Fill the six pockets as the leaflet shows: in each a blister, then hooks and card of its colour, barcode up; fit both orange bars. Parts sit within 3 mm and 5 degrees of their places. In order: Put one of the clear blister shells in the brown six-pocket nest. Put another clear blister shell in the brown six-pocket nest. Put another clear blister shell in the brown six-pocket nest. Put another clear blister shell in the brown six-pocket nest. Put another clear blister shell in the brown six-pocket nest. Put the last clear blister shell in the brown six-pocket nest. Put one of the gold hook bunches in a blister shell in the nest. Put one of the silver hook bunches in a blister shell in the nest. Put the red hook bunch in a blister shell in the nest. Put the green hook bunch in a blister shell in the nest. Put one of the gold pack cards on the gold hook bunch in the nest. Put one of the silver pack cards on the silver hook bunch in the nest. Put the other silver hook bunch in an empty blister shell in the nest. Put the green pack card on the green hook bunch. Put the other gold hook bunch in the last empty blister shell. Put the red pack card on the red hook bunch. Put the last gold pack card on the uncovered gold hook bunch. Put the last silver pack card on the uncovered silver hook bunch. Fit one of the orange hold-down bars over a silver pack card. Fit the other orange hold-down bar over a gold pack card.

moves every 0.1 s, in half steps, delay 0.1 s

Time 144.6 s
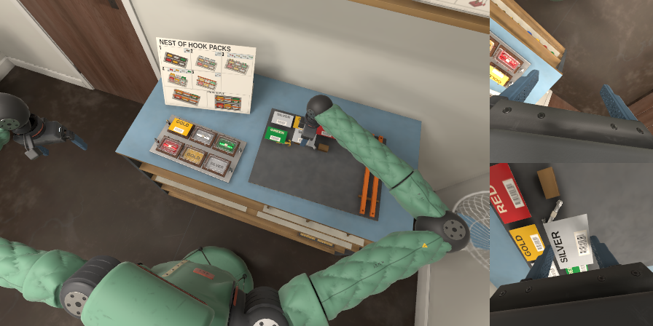C568 R561726373501600500468500405065e636665270 L357678334500600500401500483110e266680268

R390498509500502500500e456486576
R388498510501502502500e452490578
R386498511501504502500e447488581
R388498510e441486582
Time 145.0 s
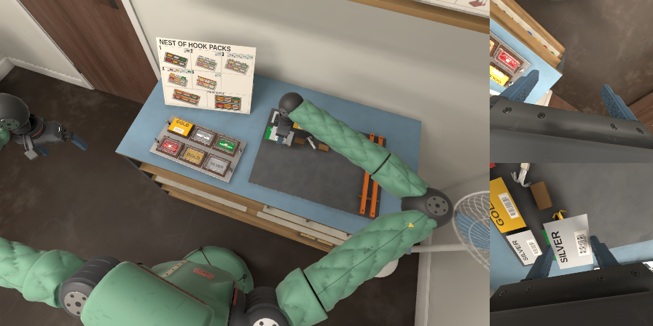C568 R540726375501600500467500406065e629662281 L357678334500600500401500483110e266680268

R390498509500502500500e441490577
R390498509e436492577
R388496510501502502500e432492577
R391496511e428492575
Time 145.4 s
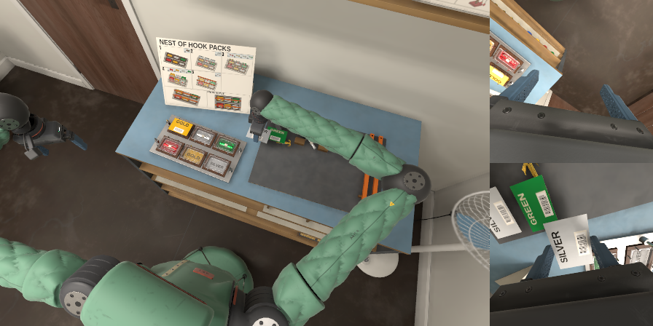C568 R515726377501600500465500406065e616659297 L357679334500600500401500483110e266680268

R393498510500502500500e424490572
R388498510500502500500e418494573
R386496511501502502500e415496570
R388498510501502502500e413500567
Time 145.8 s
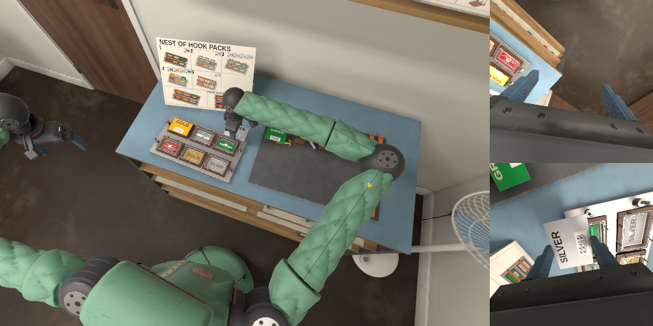C568 R488726379501600500463500407065e596655315 L357679334500600500401500483110e266680268

R391500510e409502564
R392506508500502500500e407504561
R398516507e410512557
R408526509501502502500e420522550
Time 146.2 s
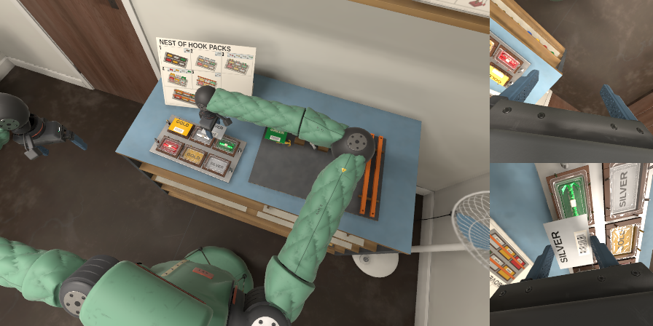C568 R465728381501600499462500407065e577655327 L357679334500600500401500483110e267680268

R440530506e444524535
R471528501
R493514499
hold
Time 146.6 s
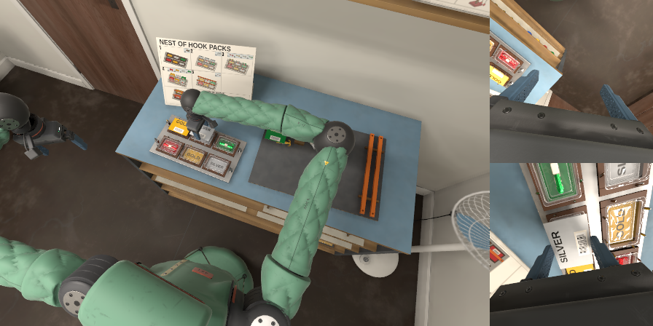C568 R456734383500600500461500408065e570658331 L357679334500600500401500483110e267680268

R501496497
hold
hold
hold
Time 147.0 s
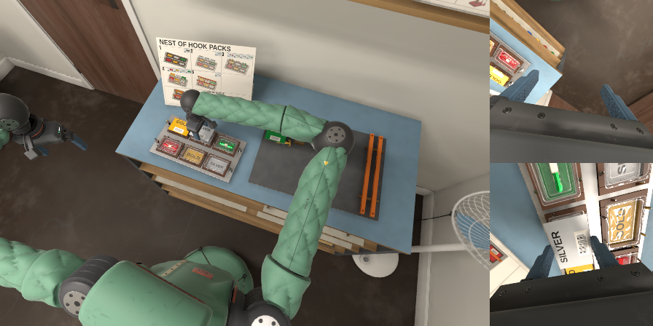C568 R456734382500600500462500408065e570658331 L357678334500600500401500483110e266680268

R503498496
R504498496
hold
hold
hold
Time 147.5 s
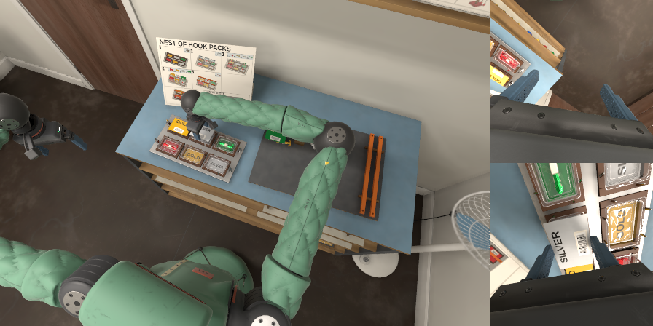C568 R456734382500600500461500408065e570658331 L357678334500600500401500483110e267680268

R502504499
R502512499
R501518497
R501520497
R501516497502498499500
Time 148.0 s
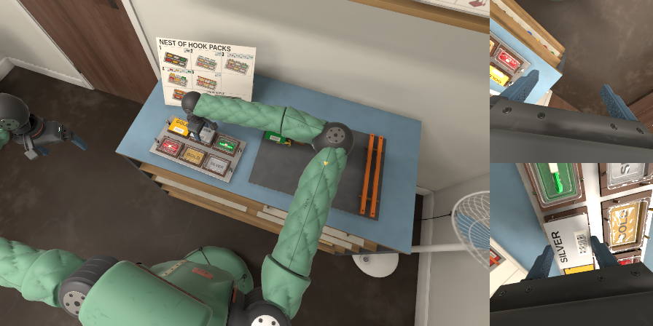C568 R456737382500600500462500408065e570661332 L357679334500600500401500483110e267680268

R501514497
R501508497
R502504499500500500509
R502500499
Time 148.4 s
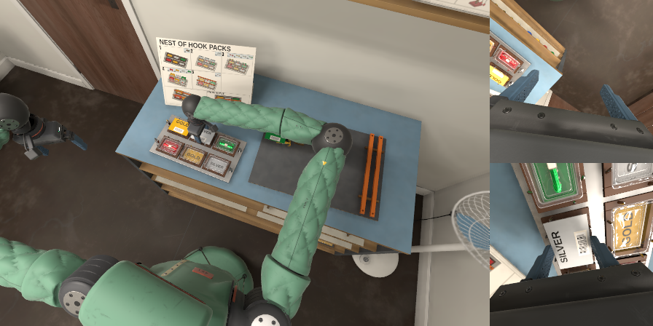C568 R456740382501600500462501407065e570662332 L357679334500600500401500483110e267680268

hold
hold
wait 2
R501482497
R505464497e495484498
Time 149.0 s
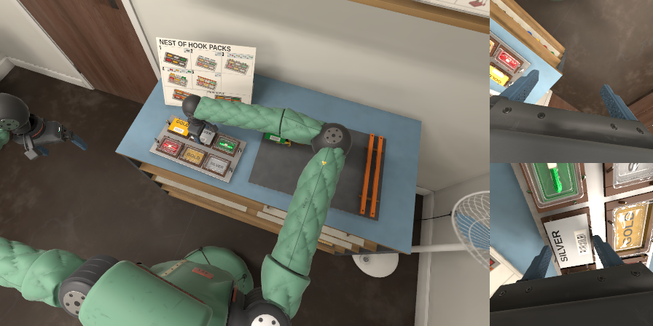C568 R456741382501600500462501407074e570661332 L357679334500600500401500483110e267680268

R523442497501490502500e516478487
R546432494501478502500e536480477
R579442491500462500500e560494467
R603464490500448500460e574508460
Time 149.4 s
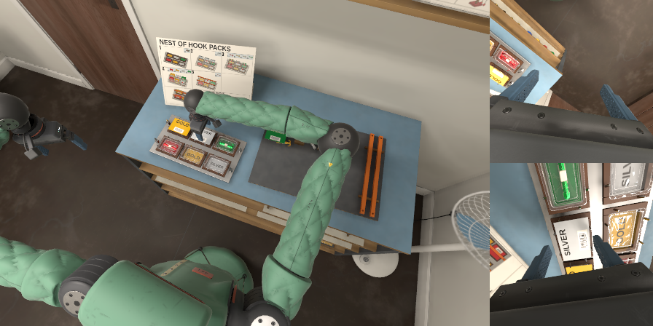C568 R461731382500600501469501405074e575657329 L357679334500600500401500483110e267680268

R610482491498442501460e578516456
R613490492500442500460e576522455
R612496490500442500477e576524450
R615498489499442498500e574522447
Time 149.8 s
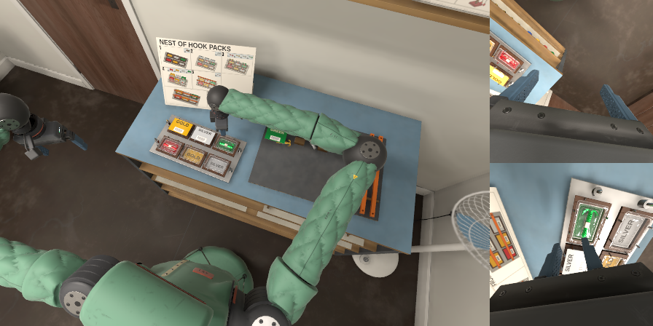C568 R486726381500600501515501401024e598659315 L357678334500600500401500483110e266680268

R613498488499442498500e569526447
R612496490500442500500e566524444
R612498490500442500500e564522441
R614500489500442500500e560524441
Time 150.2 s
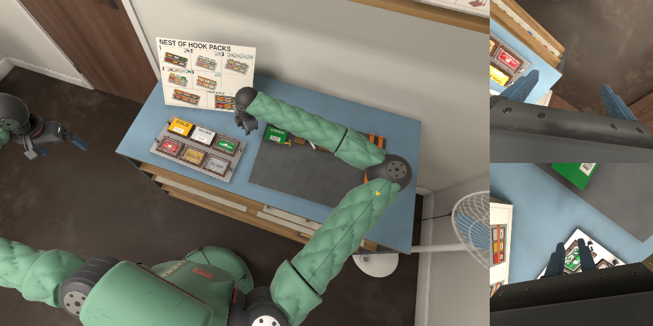C568 R508726379499600500551501414024e610663305 L357678334500600500401500483110e266680268

R614498489499442498500e557524440
R614498489499442498500e552522440
R614498489500442500500e546518441
R614498491500442500500
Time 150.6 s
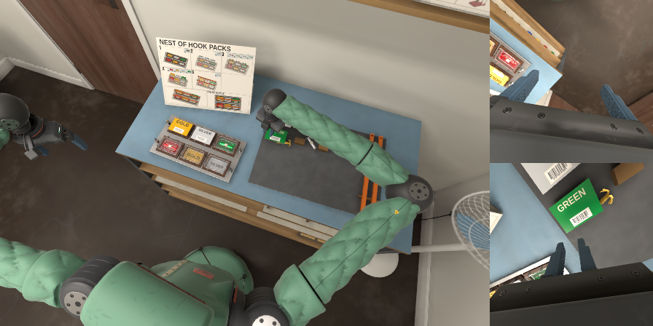C568 R532726378500600500582500443024e624667291 L357678334500600500401500483110e266680268

R616498490500442500500
R612498490500442500500e536520443
R615502489502440499500e534518443
R612508490502442499500e529518447
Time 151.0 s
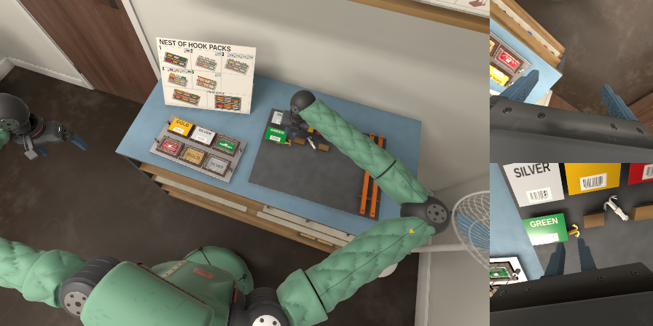C568 R556726376499600499598501482024e634671276 L357678334500600500401500483110e266680268

R603522490499450498500e522522460
R592532491499460498500e519524466
R562536493500476500500e512520478
R528530497
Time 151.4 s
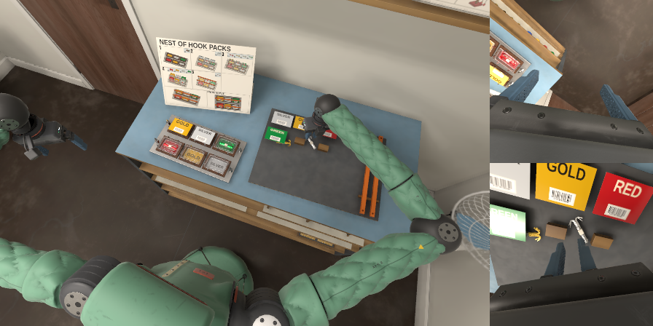C568 R580732375500600499598500521024e640676264 L357678334500600500401500483110e266680267

R508518498
hold
hold
hold
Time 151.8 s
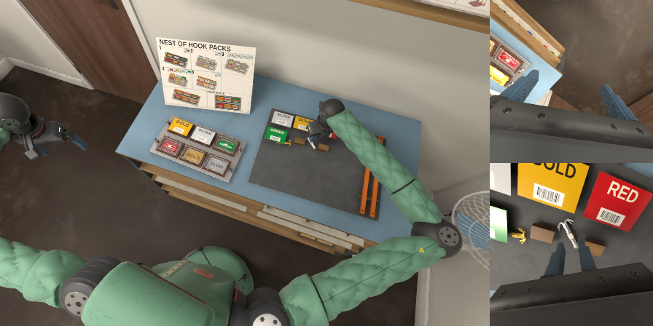C568 R581735375500600500597500523024e641677263 L357678334500600500401500483110e266680268

hold
hold
R499498498
hold
R499498498
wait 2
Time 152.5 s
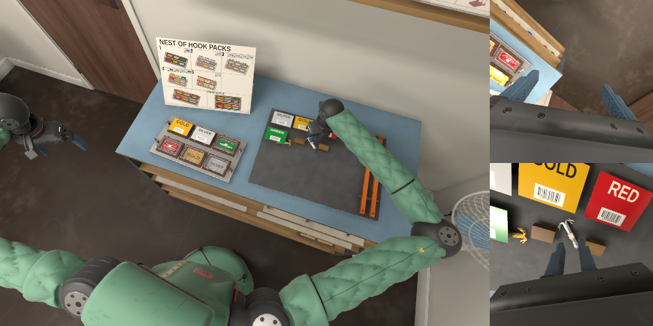C568 R581735375500600500597500523024e641677263 L357678334500600500401500483110e266680268

R501508497
R501520497502502499500
R503532496
R503534496
R501530497
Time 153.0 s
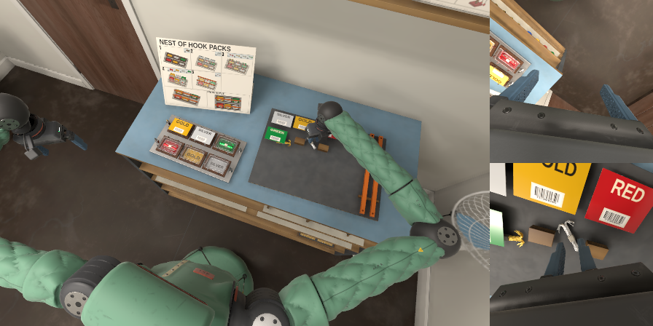C568 R581739375500600500598500522024e641679263 L357678334500600500401500483110e266680268

R499524498
R501516497
R501508497
hold
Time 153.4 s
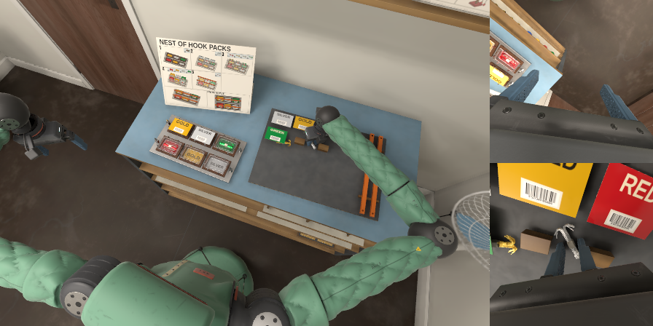C568 R581745374500600500598500522024e641681263 L357678334500600500401500483110e266680268

hold
R502498499500502500485
hold
hold
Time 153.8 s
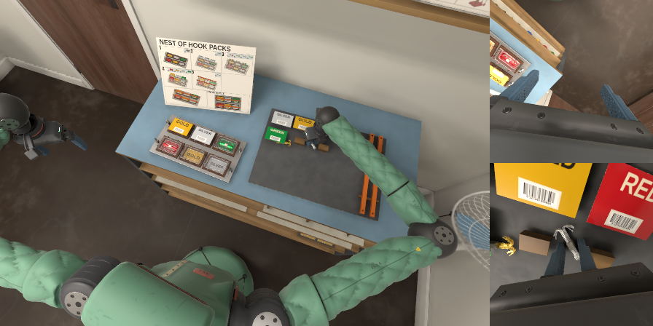C568 R581746374500600500598500521022e641681263 L357678334500600500401500483110e266680268

hold
hold
hold
R499482498
R498464496e496486506
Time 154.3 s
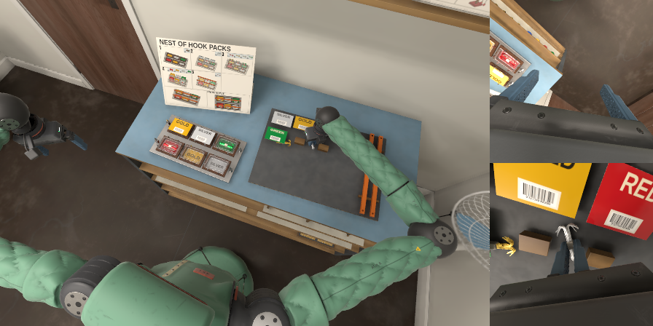C568 R581746374500600500598500521010e641681263 L357678334500600500401500483110e266680268

R488436495e494476510
R474420493501508502500e494472510
R446422487500526500500e489472522
R425442480500546500500e484476531
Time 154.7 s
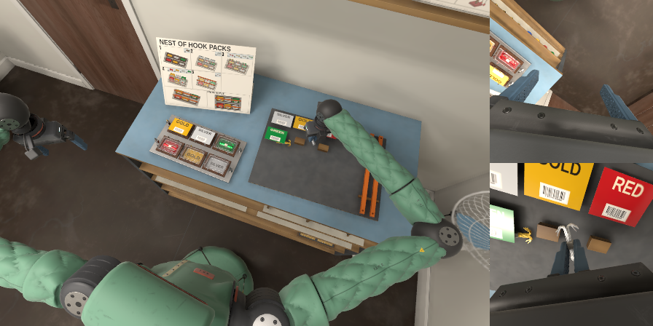C568 R575731373500600501599500513010e640675264 L357678334500600500401500483110e266680267

R408464477500558500500e480480539
R403480477500560500500e479482542
R400492475500558500500e478486545
R401496474500560500500e473486549
